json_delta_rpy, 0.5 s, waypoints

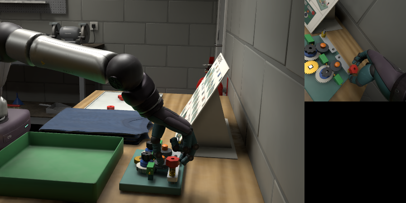R 694 -299 84, 0 0 -100, 93 36 0, 38, tips 15 20 124, 24 73 126, 6 73 125, -10 40 66, -21 39 59. Base. Camera 734 -1094 412, -11 97 -24, 99 11 2

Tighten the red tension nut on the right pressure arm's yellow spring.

{"arm": {"position": {"x": 0.7, "y": 0.1, "z": -0.4}, "rotation": {"roll": 0.1, "pitch": 0.1, "yaw": -1.0}, "grip": 0.27, "thumb": {"thumb_x": 0.1, "thumb_y": 6.2, "thumb_z": 0.0}, "index": {"index_x": 0.0, "index_y": -8.2, "index_z": 0.0}, "middle": {"middle_x": 0.0, "middle_y": -7.2, "middle_z": 0.0}, "ring": {"ring_x": 0.0, "ring_y": 0.0, "ring_z": -0.6}, "little": {"little_x": 0.8, "little_y": 0.0, "little_z": 0.0}}}
